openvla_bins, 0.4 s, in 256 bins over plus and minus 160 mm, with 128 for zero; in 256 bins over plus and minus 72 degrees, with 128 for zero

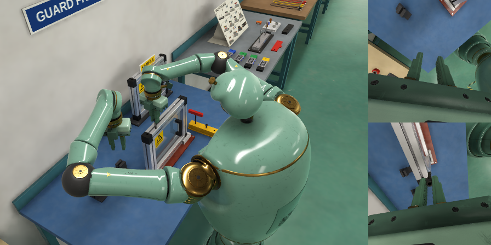R -123 -14 1289, 0 76 65, 84 35 -42, 12. L -244 89 1136, 1 75 66, 100 -1 0, 28. Base. Camera 1201, -1 -75 -66

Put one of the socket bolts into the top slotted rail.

103 140 121 128 123 124 0 128 128 128 128 128 128 65 128 128 128
